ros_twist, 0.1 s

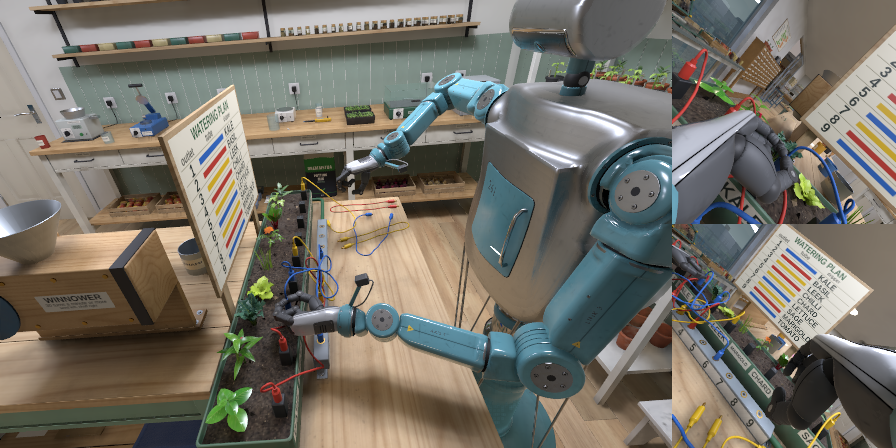R 445 -329 173, 43 14 -89, 85 26 45, 12, tips 18 28 106, 17 66 108, 6 43 74. L 610 88 139, 66 -75 -5, -75 -66 0, 0, tips 18 -38 106, 19 -53 108, 7 -45 62. Base. Camera 474 597 652, 1 -84 -54, -100 3 -7

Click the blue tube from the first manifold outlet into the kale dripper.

right_twist: {linear: {x: 0.000, y: 0.000, z: 0.000}, angular: {x: 0.00, y: 0.00, z: 0.00}}
right_gripper: {position: 0.012}
right_thumb: {thumb_x: 0.000, thumb_y: 0.000, thumb_z: 0.000}
right_index: {index_x: 0.000, index_y: 0.000, index_z: 0.000}
right_middle: {middle_x: 0.000, middle_y: 0.000, middle_z: 0.000}
left_twist: {linear: {x: 0.000, y: 0.000, z: 0.000}, angular: {x: 0.00, y: 0.00, z: 0.00}}
left_gripper: {position: 0.000}
left_thumb: {thumb_x: 0.000, thumb_y: 0.000, thumb_z: 0.000}
left_index: {index_x: -0.009, index_y: 0.000, index_z: 0.001}
left_middle: {middle_x: 0.000, middle_y: 0.000, middle_z: 0.000}
cmd_vel: {linear: {x: 0.000, y: 0.000}, angular: {z: 0.00}}
